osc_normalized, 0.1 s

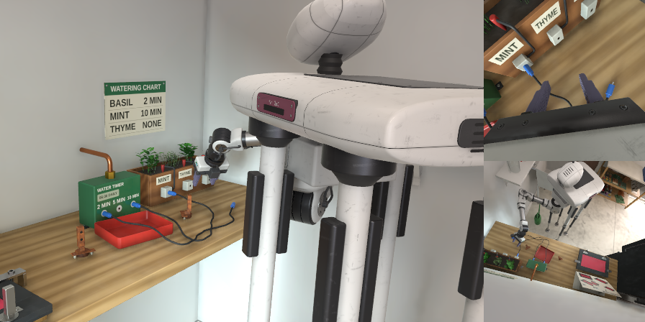R 824 52 100, 62 5 -79, 7 -100 -1, 56. Base. Camera -657 545 554, 89 -38 -23, -38 -92 5

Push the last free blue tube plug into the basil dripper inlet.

[-0.014, -0.072, -0.006, 0.000, -0.004, -0.108, -0.02, 0.000, 0.000, 0.000]
